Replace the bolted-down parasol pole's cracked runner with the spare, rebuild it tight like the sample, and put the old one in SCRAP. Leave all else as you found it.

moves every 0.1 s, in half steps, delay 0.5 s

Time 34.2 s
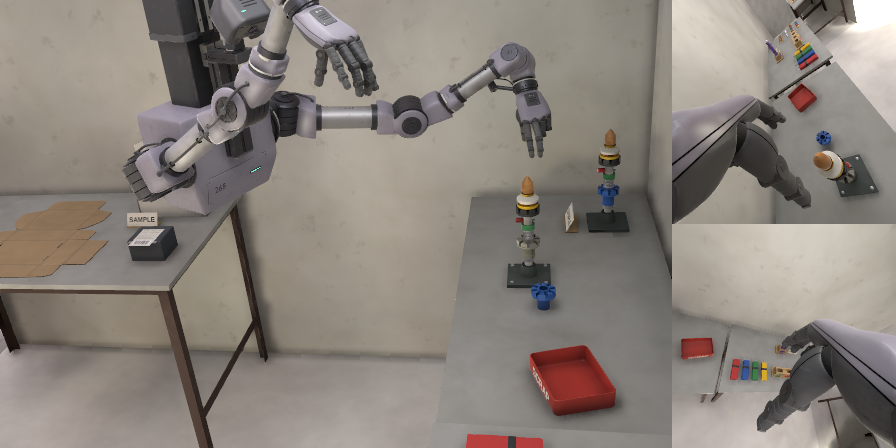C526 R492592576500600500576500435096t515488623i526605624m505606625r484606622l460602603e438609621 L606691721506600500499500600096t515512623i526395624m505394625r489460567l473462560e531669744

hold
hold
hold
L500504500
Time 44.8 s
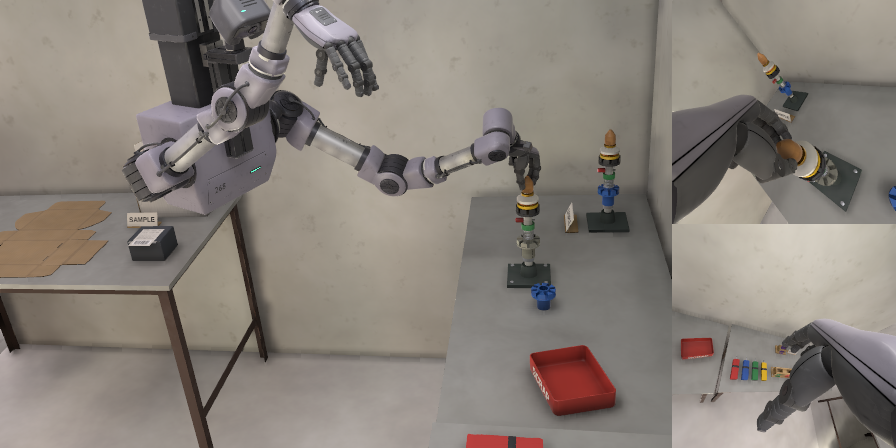C526 R492592576500600500576500435096t515488623i526605624m505606625r484606622l460602603e438609621 L604718722500600499436499423024t514474624i522434625m505436624r488458556l472461551e516702726

L498500498500516500500t501502500i500497500m500498500
L500500500500548500500t500504500i500496500m500496500
L498502500500566500500t500503500
L498502502500580500500t500501500m500497500r500500501l500500502
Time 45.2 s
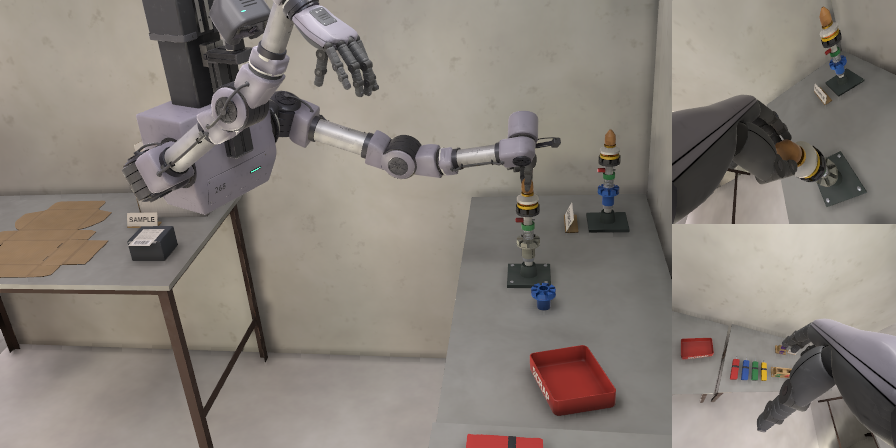C526 R492592576500600500576500435096t515488623i526605624m505606625r484606622l460602603e438609621 L604718722500600500490500400027t513476624i522434625m505435624r488459556l472461551e523683713

L500502502500592500500i500499500r500501505l500501504
L500500500500600500500t501499500r500501505l500501506
L500498500500602500500m500499501r500501506
L502498500500606500500r500500505l500500504
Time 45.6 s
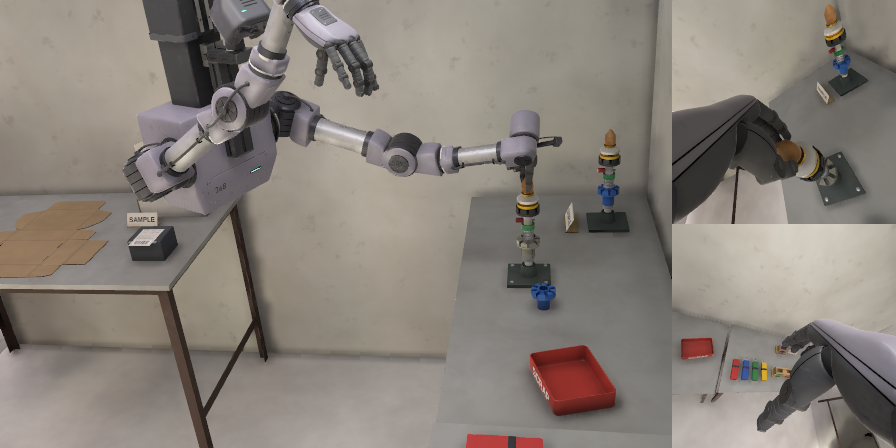C526 R492592576500600500576500435096t515488623i526605624m505606625r484606622l460602603e438609621 L605718721501600500482500402031t514478624i522431625m505432625r488459557l473461551e522687715

L502498500500606500500r500500504
L500498500498606500500l500500502
L500498500496604501500
L500498500496602501500
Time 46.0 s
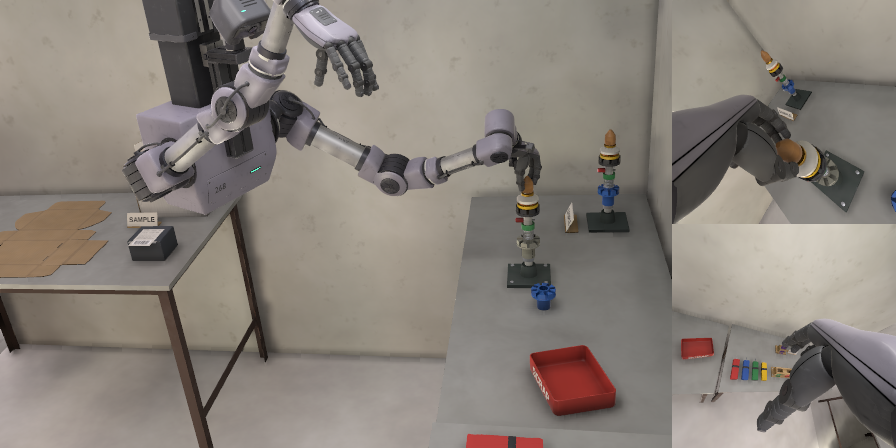C526 R492592576500600500576500435096t515488623i526605624m505606625r484606622l460602603e438609621 L604719722500600500425500433035t514479624i523429625m505429625r489459561l473462555e515705729

L502498500498602500500
L502498502498604500500
L504498501496606503500t500499500i500499500m500501500
L502498502496594503500t500496500i500503500m500504500
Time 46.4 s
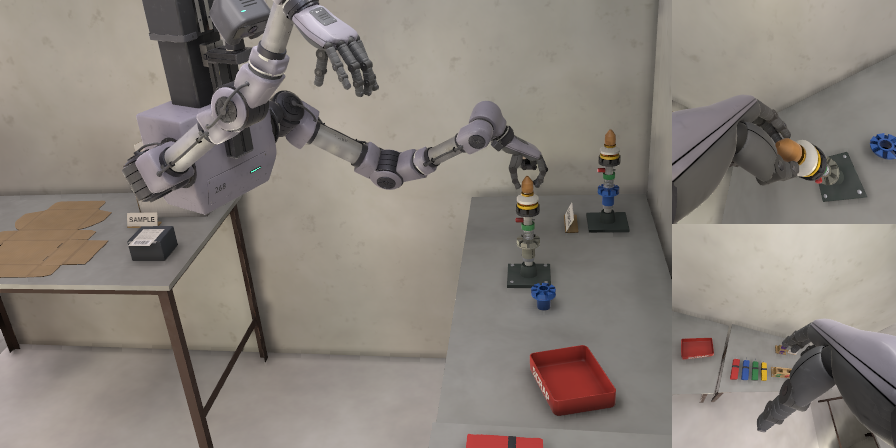C526 R492592576500600500576500435096t515488623i526605624m505606625r484606622l460602603e438609621 L604718721500600501400500506035t515478624i523429625m505428626r489460566l473462559e513707751

L502496498498578500500t500495500i500504500m500506500
L500498500500570500500t500495500
L500498498500556500500t500496500i500504500
L498498498500528500500t501494499i500502500m500503499
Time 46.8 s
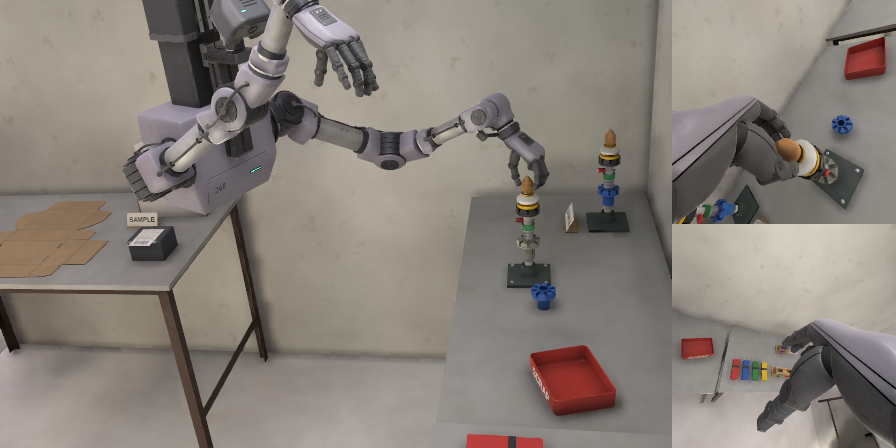C526 R492592576500600500576500435096t515488623i526605624m505606625r484606622l460602603e438609621 L604719721500600502433499574035t515478624i523429625m505428626r489460566l473462559e517698762

Lt501486496i500505499m500506497r500500497l500500497
Lt502483495i500505498m500507497
Lt501487496m500506497r500500497
Lt502485495i500506498m500507497r500500497l500500498
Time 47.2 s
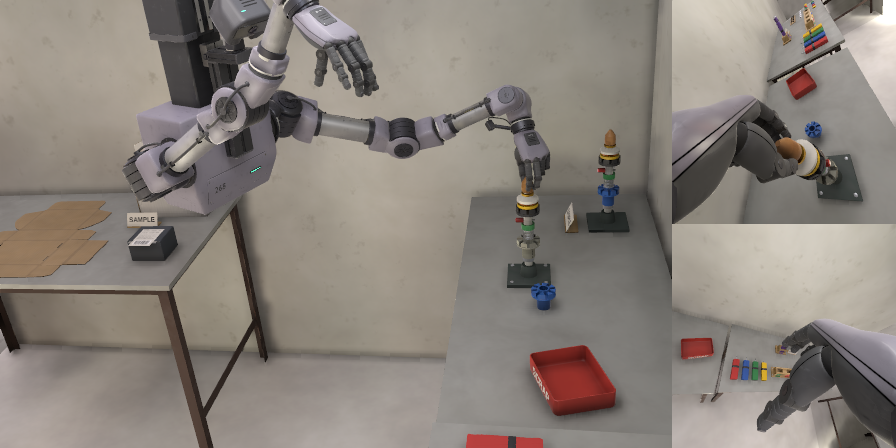C526 R492592576500600500576500435096t515488623i526605624m505606625r484606622l460602603e438609621 L604718722500600500488500599027t515474624i522431625m505433626r489460566l473462559e526684749

L500500498500496500500t502482495i499507499m500508497l500500498
L502500500500480500500t502484496i500506499r500500497l500500498
L502500502500454500500t502482495i499507498r500499497l500500498
L500500500500436500500t502484495i500506498l500499498
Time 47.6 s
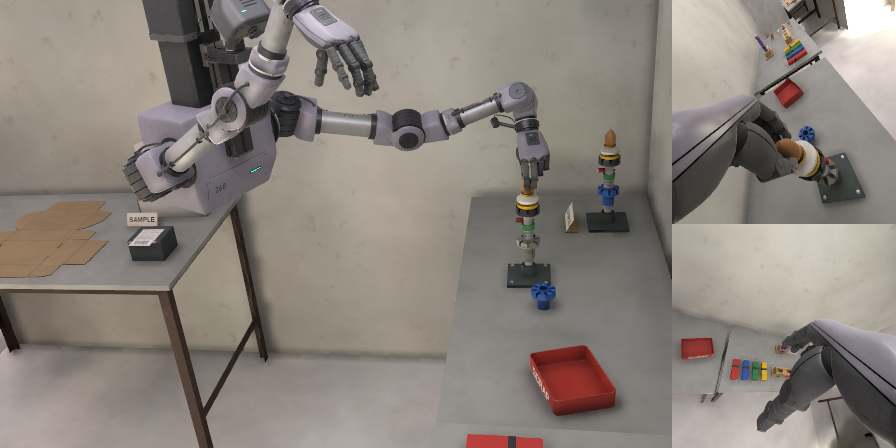C526 R492592576500600500576500435096t515488623i526605624m505606625r484606622l460602603e438609621 L604718721500600500501500600024t515473624i522433625m505434625r489460564l473462557e528679745

L500500500500420500500t502482495i499507498r500499497l500499498
L500500500500406500500
L500500500500400498500
L502500500498396498500r500499499l500499499
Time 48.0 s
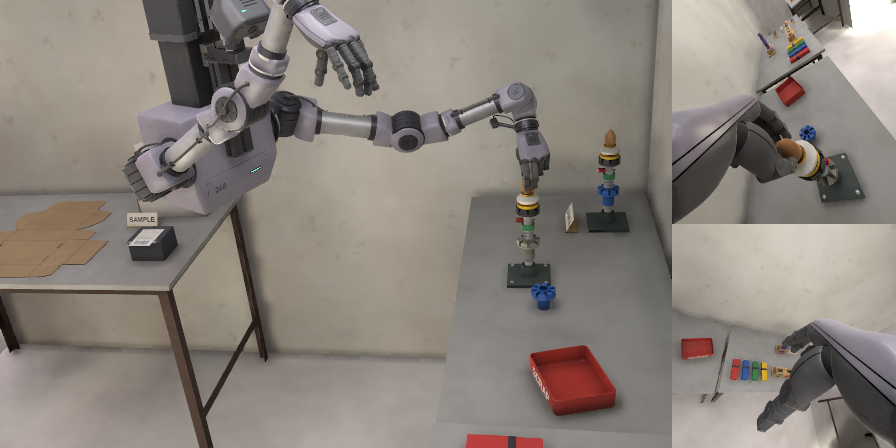C526 R492592576500600500576500435096t515488623i526605624m505606625r484606622l460602603e438609621 L604718721500600500495500600024t515473624i522433625m505434625r489460561l473462555e527682747

L502500500498394498500
L502500500500392500500
L502500500500394500500
L502500500500394500500
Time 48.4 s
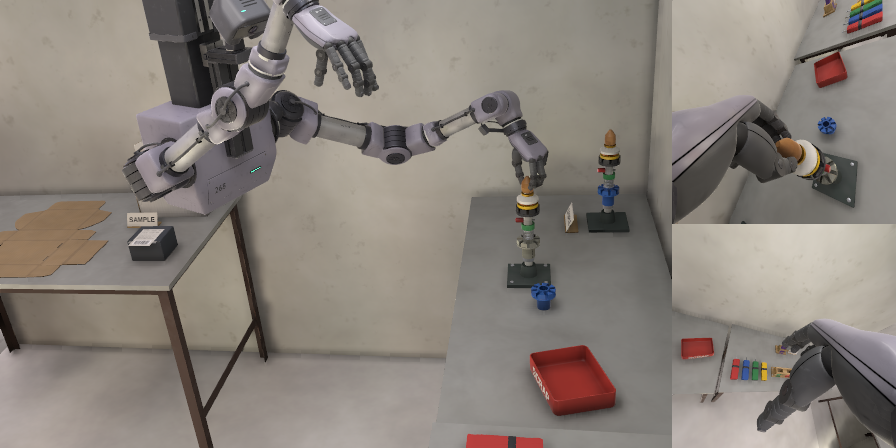C526 R492592576500600500576500435096t515488623i526605624m505606625r484606622l460602603e438609621 L604718721499600501442499581024t515472624i522433625m505434625r488458557l473461553e518696761

L502500500502396502500
L502500500502394502500
L502500500502394502500
L502500500502392502500
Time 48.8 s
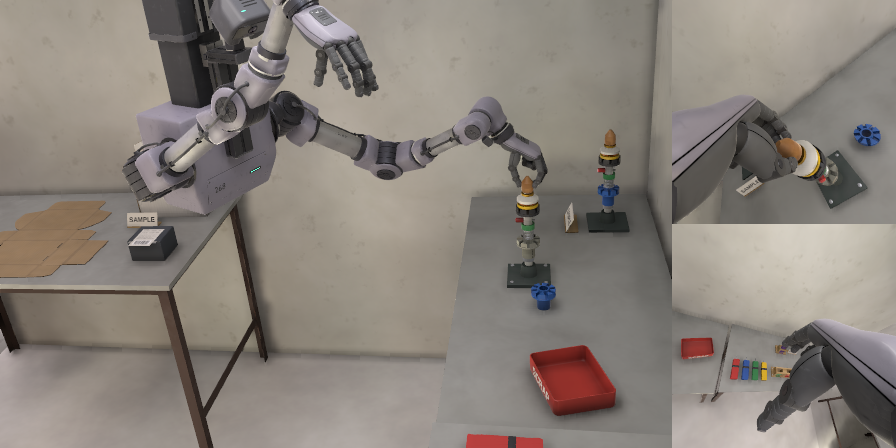C526 R492592576500600500576500435096t515488623i526605624m505606625r484606622l460602603e438609621 L604718721500600499402500518024t515472624i522433625m505435625r488457556l472460552e513706756

L502500500502406502500t501491498i500503499m500503499
L500500502502420502500t501500500i500499500m500500501
L500500502500432502500t501500500m500499500
L500500500500444502500t501500500i500498500
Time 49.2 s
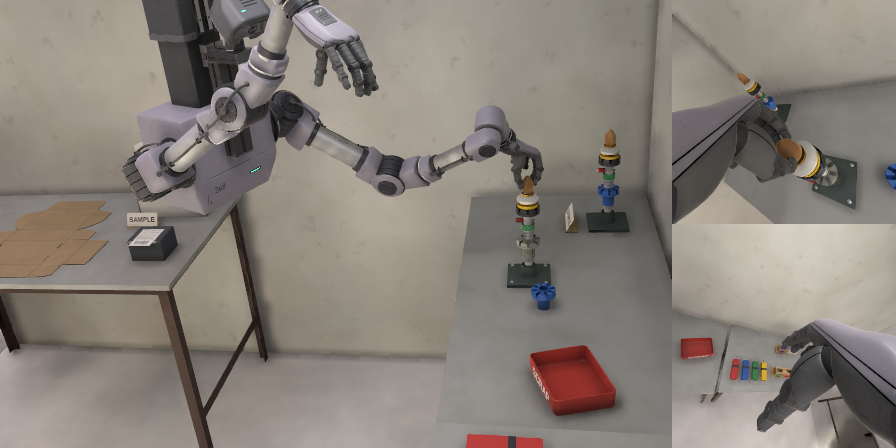C526 R492592576500600500576500435096t515488623i526605624m505606625r484606622l460602603e438609621 L604718721501600499417500444024t514473624i522433625m505435625r488457556l472460552e514706733

L498498500500470502500t501500499m500499499
L498500500500502502500i500498500m500499499
L498502500500538500500t501503500i500497501m500496500
L498502500500562500500i500498500m500497500
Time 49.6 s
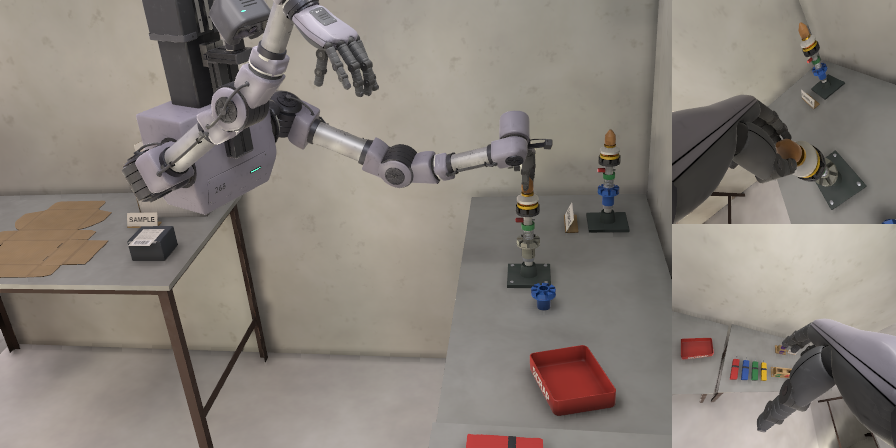C526 R492592576500600500576500435096t515488623i526605624m505606625r484606622l460602603e438609621 L604718721501600500473500404025t513474624i522434624m505435625r488457556l472460552e520691717

L498502500500576500500i500499500
L500500500500590500500m500498500r500501504l500501503
L500500500500600500500i500499501m500498501r500501505l500501504
L500500502500604500500r500501505l500501505
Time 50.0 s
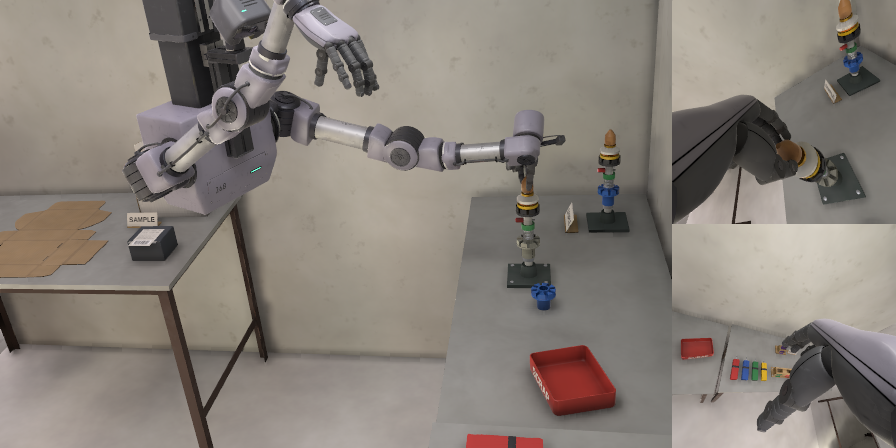C526 R492592576500600500576500435096t515488623i526605624m505606625r484606622l460602603e438609621 L604718722500600500497500400028t514476624i522432624m505433625r488457556l472460552e523680713

L502498502500604500500r500501505l500501504
L502498500498606500500i500499500r500501505l500501504
L500498500498606500500r500501504
L500498500498606500500
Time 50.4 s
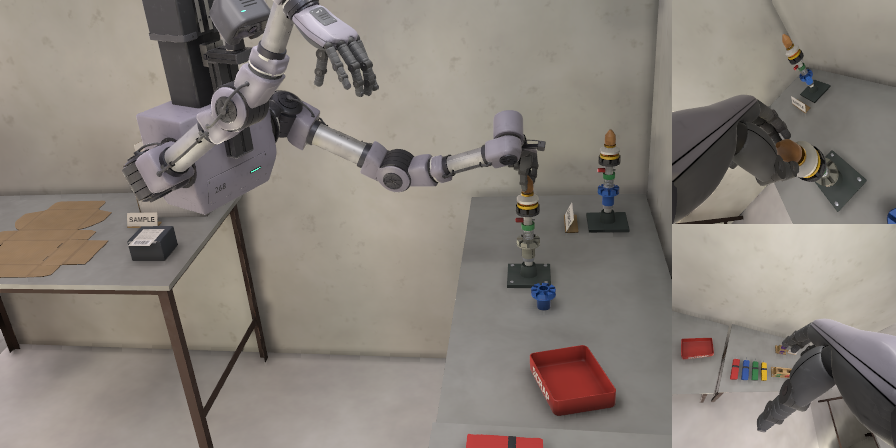C526 R492592576500600500576500435096t515488623i526605624m505606625r484606622l460602603e438609621 L604718721500600500444500417033t514479624i523430625m505430624r488458557l472461552e517700723

L502498498498604500500
L502498500496604503500
L502498502496604503500
L502498502496604501500
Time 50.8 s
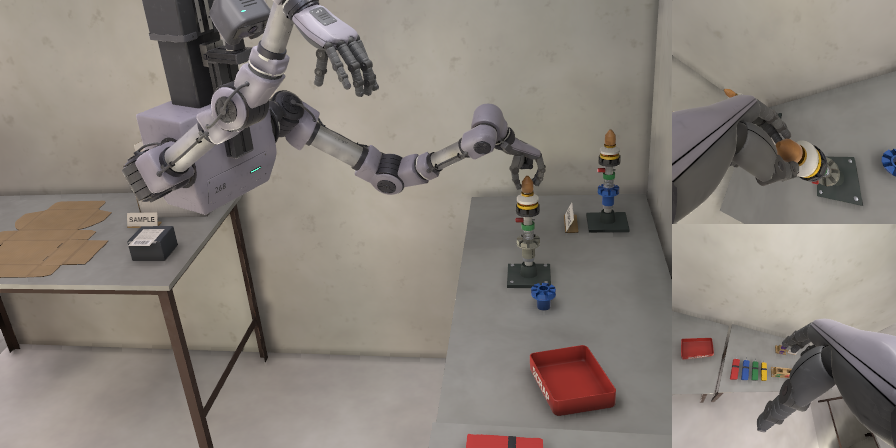C526 R492592576500600500576500435096t515488623i526605624m505606625r484606622l460602603e438609621 L604718722500600501402500480035t514479624i523429626m505428625r489459564l473462558e513708744

L502498500498598500500t501497500i500503500m500503500
L502498500498584500500t501495500i499506500m500505500
L502498498498574500500t501495500m500505500
L500498498500560500500t500495500i500504500m500504500
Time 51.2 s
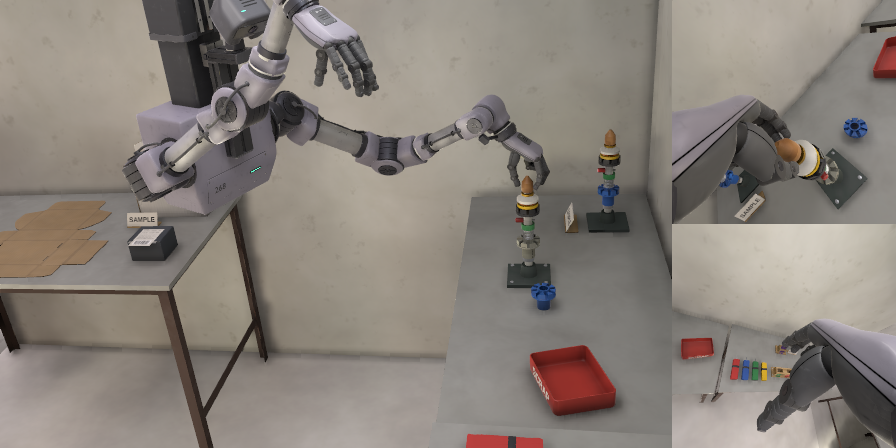C526 R492592576500600500576500435096t515488623i526605624m505606625r484606622l460602603e438609621 L604718721500600501417499555036t514479624i523428626m505428625r489460566l473462559e515701762

L498498498500534500500t500496499i500503499m500502499
L498500500500502500500t501488497i500506498m500504498r500500497l500500498
L500502502502464500500t501481494i499509497m500507496
L500502502502438500500m500507497r500500497l500500497
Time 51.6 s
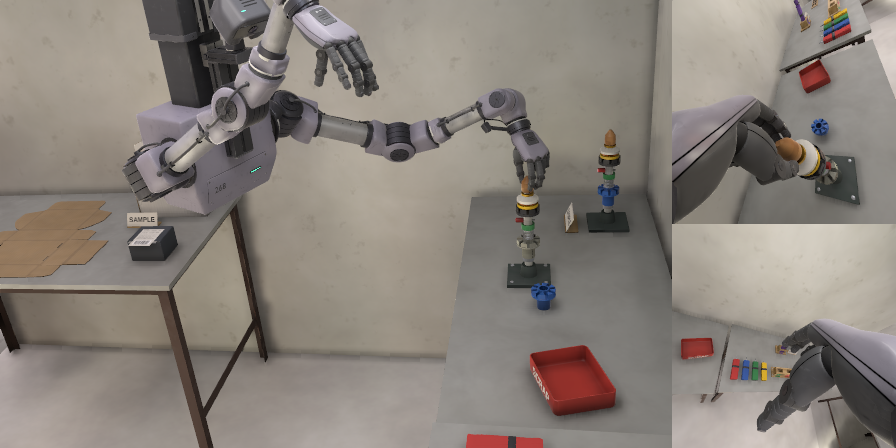C526 R492592576500600500576500435096t515488623i526605624m505606625r484606622l460602603e438609621 L604718722500600500472500596031t515477624i522430626m505431625r489460566l473462559e523690755

L500500500500426500500t502482494i499511497m500508497r500500497
L500500500500412500500t503482495l500500498
L500500500500400500500r500500497l500500498
L500500500498394500500m500508498r500499497l500500498
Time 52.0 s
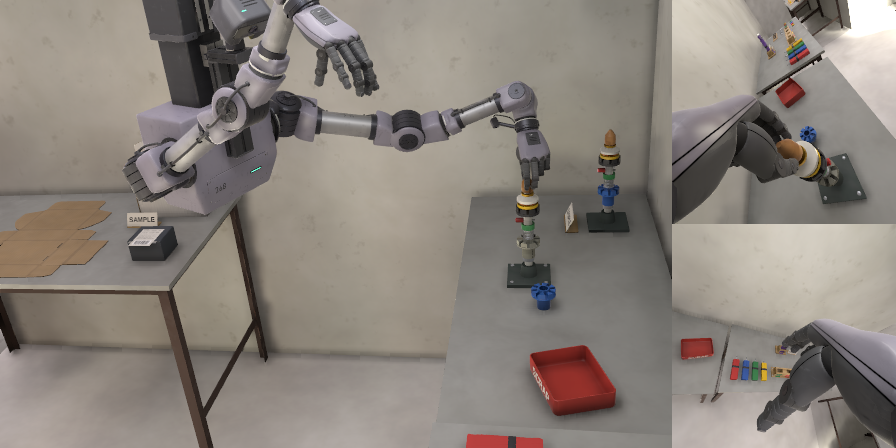C526 R492592576500600500576500435096t515488623i526605624m505606625r484606622l460602603e438609621 L604718721500600499497501600026t515474624i522433625m505434625r489460565l473462559e528681746

L500500500498394498500
L500500500500396498500r500499497l500499498
L500500500500394500500
L502500500500396502500
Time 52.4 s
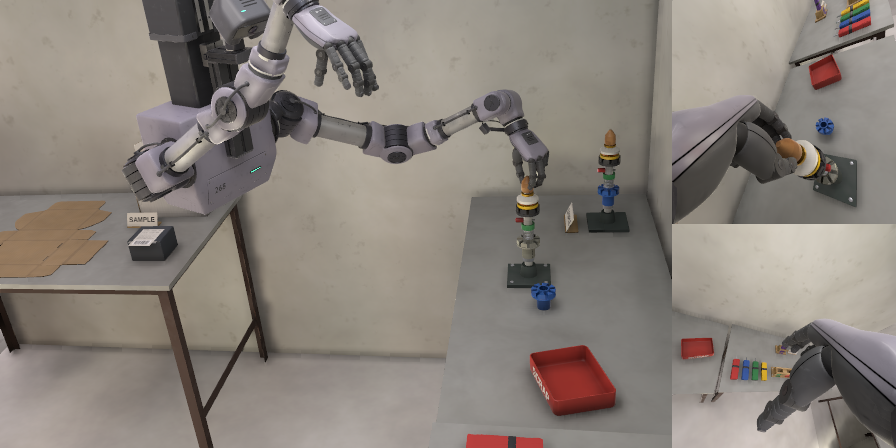C526 R492592576500600500576500435096t515488623i526605624m505606625r484606622l460602603e438609621 L604718721500600501447499585023t515473624i522433625m505435624r489460561l473462556e519695760

L502500500500392502500t502482495m500507498r500499499l500499498
L500500500502394502500
L500500500502396502500t502483495i499508498m500505498r500499499
L500500500502394502500t502484496m500504498l500499499
